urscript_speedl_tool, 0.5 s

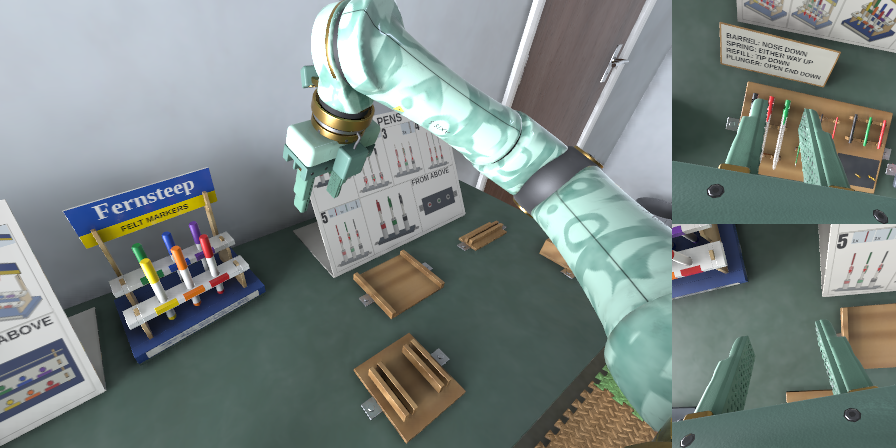R -26 237 389, -23 94 26, 75 0 66, 50. L -529 240 -90, -23 91 35, 83 0 55, 26. Base. Head -33 37. Camera 482, 0 60 80, 100 0 0

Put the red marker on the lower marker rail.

halt
